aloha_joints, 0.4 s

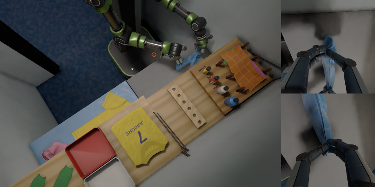R joints -38 8 90 21 -98 47, 460 96 58, 44 17 -88, 89 -23 40, 0, tips 0 -6 141, 12 6 145, -12 7 144. L joints 10 -14 112 15 -50 154, 474 270 66, 17 6 -98, 97 -18 16, 0, tips 0 2 144, 12 -11 146, -12 -12 144. Torso joints 619. Base. Camera 700 -405 1376, -16 10 -98, 57 82 0
[0.167, -0.247, 1.947, 0.258, -0.869, 2.688, 0.00, 0.000, 0.002, 0.144, 0.012, -0.011, 0.146, -0.012, -0.012, 0.144, -0.655, 0.132, 1.574, 0.370, -1.709, 0.816, 0.00, 0.000, -0.006, 0.141, 0.012, 0.006, 0.145, -0.012, 0.007, 0.144, 0.619, 0.000, 0.000, 0.000]

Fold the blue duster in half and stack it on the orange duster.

[0.180, -0.262, 1.905, 0.266, -0.877, 2.679, 0.00, 0.000, -0.016, 0.133, 0.012, 0.007, 0.139, -0.012, -0.004, 0.141, -0.673, 0.148, 1.507, 0.389, -1.743, 0.835, 0.00, 0.000, 0.005, 0.135, 0.012, -0.006, 0.139, -0.012, -0.004, 0.140, 0.619, 0.000, 0.000, 0.000]
